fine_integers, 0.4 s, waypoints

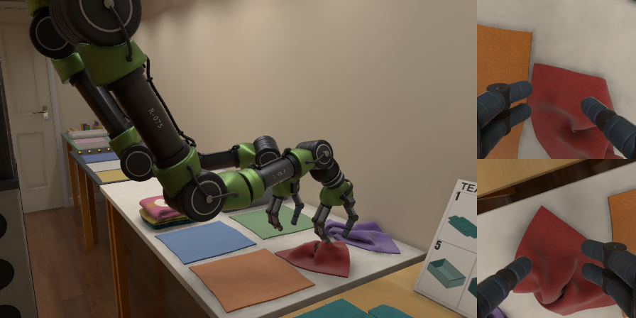R 657 -182 111, -1 1 -100, -98 21 1, 43, tips 0 -31 145, 12 30 147, -12 30 147. L 621 -12 99, 0 0 -100, 100 5 0, 44, tips 0 31 146, 12 -30 147, -12 -30 147. Base. Camera -56 -921 538, 48 85 -21, 87 -50 -3
65694,-18217,11136,-19705,24455,159,4341,0,-3071,14549,1152,3005,14681,-1151,2954,14657,62138,-1155,9856,-21679,-22725,0,4353,0,3071,14582,1151,-2979,14681,-1152,-3005,14699,0,0,0

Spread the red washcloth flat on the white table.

66823,-19915,6937,-19675,24473,71,4359,0,-3000,14547,1152,2967,14679,-1151,2817,14653,62476,-2072,6877,-21711,-22747,-32,4287,0,3087,14581,1151,-2827,14675,-1151,-2966,14697,-20,79,0
